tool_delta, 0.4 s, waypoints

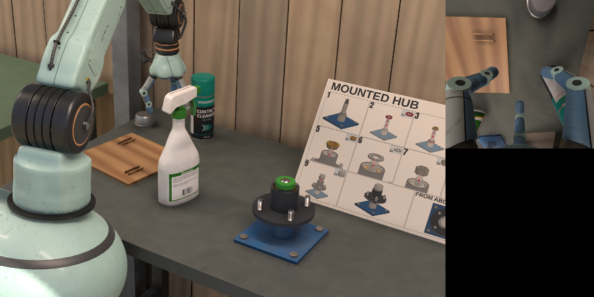R -125 749 1813, 1 100 -1, 94 0 33, 82, tips 0 -49 147, 42 24 146, -42 25 147. Base. Camera 856, 1 43 90, 100 -2 0

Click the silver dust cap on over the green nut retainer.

R637470527500502470501t500500500i500500500m500500500 B500500500
